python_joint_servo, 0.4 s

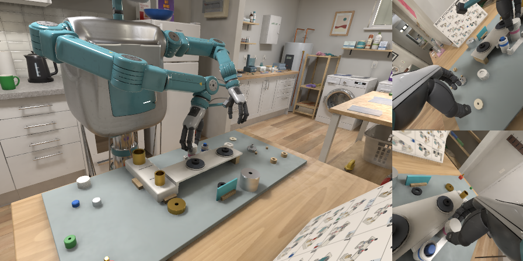R joints 80 -18 -99 62 65 -115 157, 424 45 92, 1 -2 -100, 23 -97 2, 35, tips 15 21 124, 24 70 125, 7 72 126. L joints 49 89 -66 129 51 -42 41, 397 342 122, 2 -1 -100, -97 26 -2, 52, tips 15 -13 124, 24 -80 125, 6 -80 126. Torso joints 373. Base. Camera 898 -439 436, -63 67 -39, 71 70 5
right.servo_j([1.402, -0.315, -1.728, 1.080, 1.142, -2.007, 2.733])
right.gripper.move(0.035)
right.move_thumb(0.015, 0.021, 0.124)
right.move_index(0.024, 0.070, 0.125)
right.move_middle(0.007, 0.072, 0.126)
left.servo_j([0.859, 1.549, -1.150, 2.250, 0.890, -0.734, 0.710])
left.gripper.move(0.052)
left.move_thumb(0.015, -0.013, 0.124)
left.move_index(0.024, -0.080, 0.125)
left.move_middle(0.006, -0.080, 0.126)
torso.move(0.373)
base.move(0.000, 0.000, 0.000)

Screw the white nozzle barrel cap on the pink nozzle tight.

right.servo_j([1.377, -0.102, -1.728, 1.556, 0.797, -1.887, 2.265])
right.gripper.move(0.042)
right.move_thumb(0.015, 0.018, 0.124)
right.move_index(0.024, 0.075, 0.125)
right.move_middle(0.007, 0.075, 0.126)
left.move_thumb(0.016, -0.013, 0.125)
